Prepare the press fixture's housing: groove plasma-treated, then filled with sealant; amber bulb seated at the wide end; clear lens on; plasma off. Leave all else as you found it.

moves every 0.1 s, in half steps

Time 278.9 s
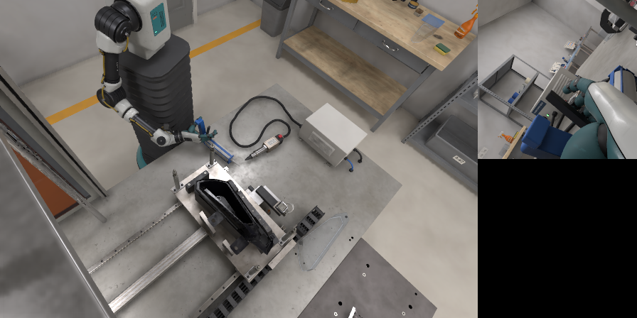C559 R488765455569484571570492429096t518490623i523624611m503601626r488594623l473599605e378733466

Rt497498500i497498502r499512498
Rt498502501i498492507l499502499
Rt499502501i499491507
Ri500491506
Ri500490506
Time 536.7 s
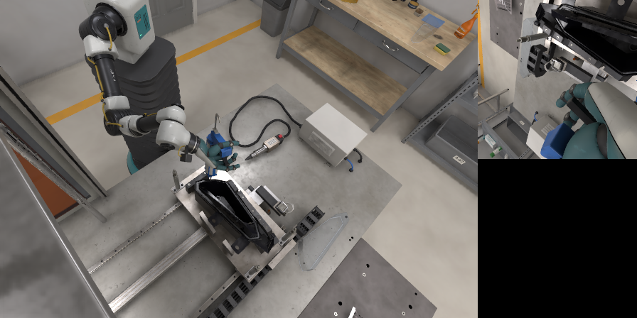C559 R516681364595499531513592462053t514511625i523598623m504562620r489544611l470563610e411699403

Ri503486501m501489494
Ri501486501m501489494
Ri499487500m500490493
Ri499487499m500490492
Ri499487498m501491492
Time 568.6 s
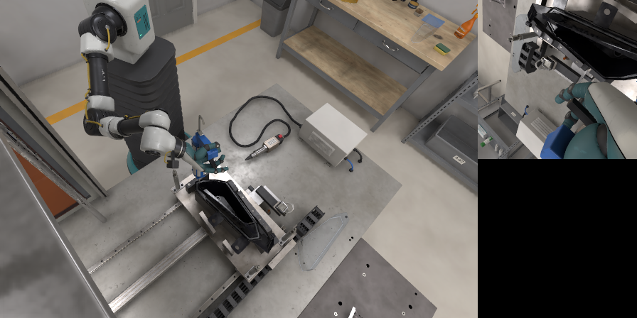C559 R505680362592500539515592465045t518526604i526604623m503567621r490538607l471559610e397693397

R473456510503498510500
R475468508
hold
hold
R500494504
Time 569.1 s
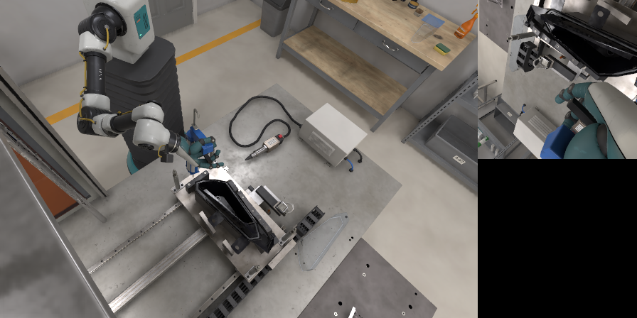C559 R501675363592502540513593465045t518526605i526604623m503567621r490538607l471559610e394689395

hold
R502472496496498500500
R512436479487496491500
R519406466480492480500
R522404462476492474500
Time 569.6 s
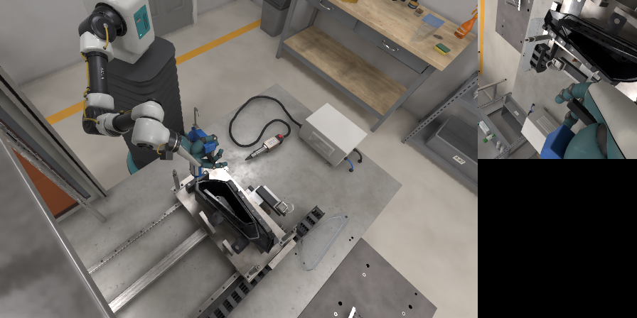C559 R504666359591498542521589458045t518526605i526604623m503567621r490538607l471559610e400687395

R522414462474492472500
R520420462475494470500
R518422461475494470500
R517424463475496470500
R515440471480498476500
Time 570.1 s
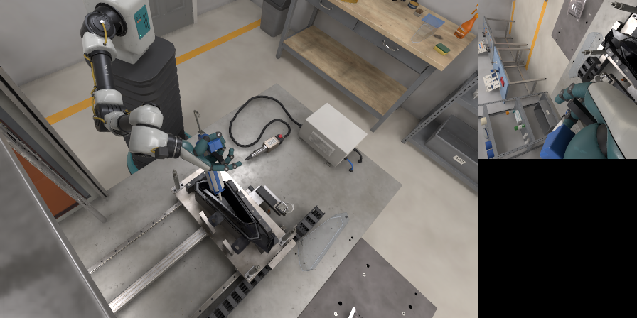C559 R509647349586485550545569443045t518526604i526604623m503567621r490538607l471559610e410681394

R507464487489500487500
hold
hold
hold
hold
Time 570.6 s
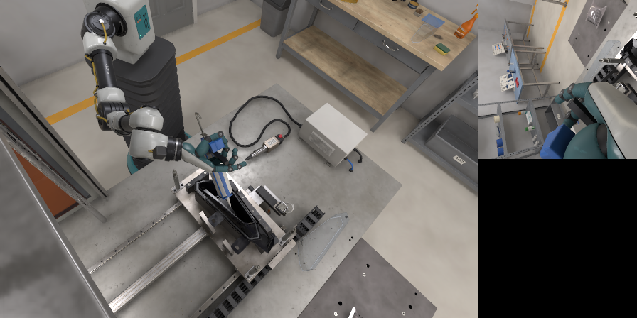C559 R510643346584482551550563440045t518526604i526604623m503567621r490538607l471558610e413679394

R497494506500500502500
hold
R499494508
hold
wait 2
R497494506498500502500
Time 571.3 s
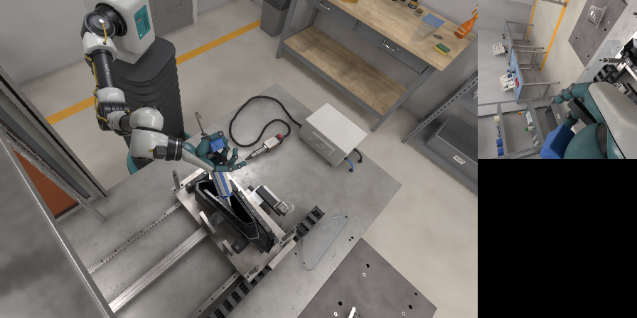C559 R510644347584482551550562440045t518526604i526604623m503567621r490538607l471558610e413679394

B503504502
B509511504
R501492508 B516520507
B522527510
R511494511 B528535514
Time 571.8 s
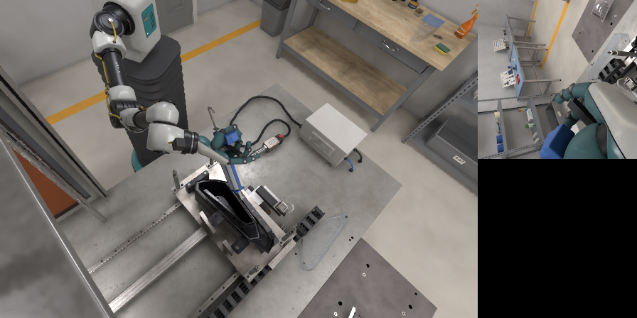C559 R523643355583482553551562440045t518526604i526604623m503567621r490538607l471558610e423679399

B533542516
B537547518
B540551520
B543555521
B544557522
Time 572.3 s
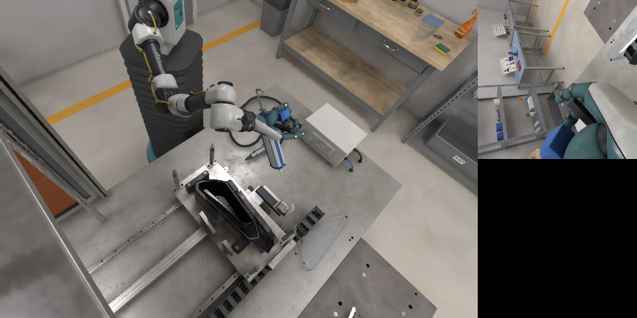C559 R561644380579482558555562444045t518526604i526604623m503567621r490538607l471558610e456679417

B545557522
B544557522
B542554521
B539551519
B537546518
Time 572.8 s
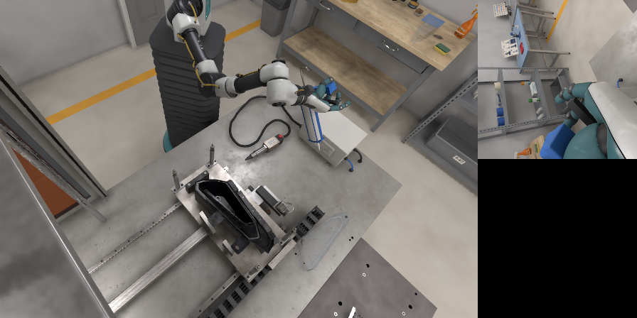C559 R601644412575482564559562448045t518526604i526604623m503567621r490538607l471558610e493679440

B532540515
B527534513
B521526510
B515519508
B508510504
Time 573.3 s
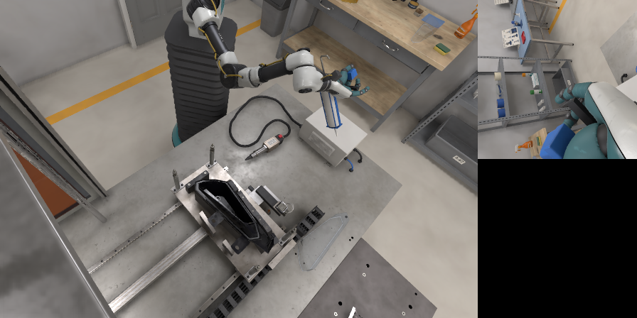C559 R621644429572482567561562451045t518526604i526604623m503567621r490538607l471558610e513679454

hold
hold
hold
hold
hold
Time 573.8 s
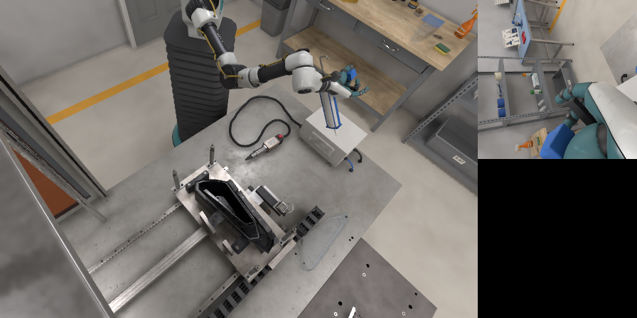C559 R619644428572482567561562451045t518526604i526604623m503567621r490538607l471558610e515679456

hold
hold
hold
hold
hold
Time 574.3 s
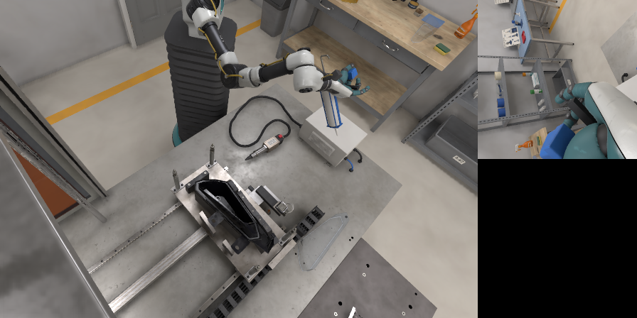C559 R620644429572482567561562451045t518526604i526604623m503567621r490538607l471558610e515679456

hold
hold
R499502508e502506500
R497514506e502518500
R496530504e502532498
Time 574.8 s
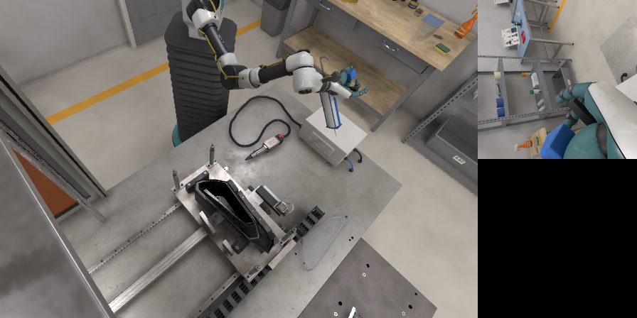C559 R621646429572482567561562451045t518526604i526604623m503567621r490538607l471558610e515681456

R496540502e502542498
R496550504e500548498
R497552506e498550498
R497544506e500546498
R497538506e502542498
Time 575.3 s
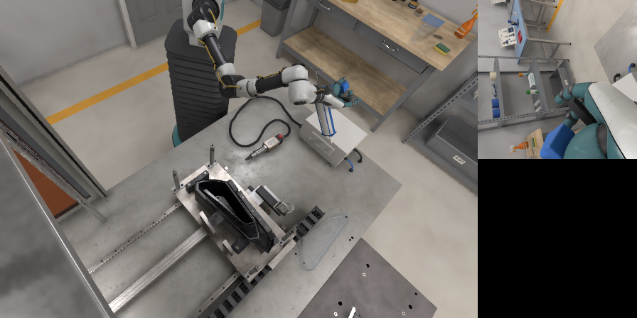C559 R621660429572482567561562451045t518526604i526604623m503567621r490538607l471558610e514693455

R498536504e504542498
R498538504e504544496
R498540504e504546496
R498542504e502548496
R498542504e500546496
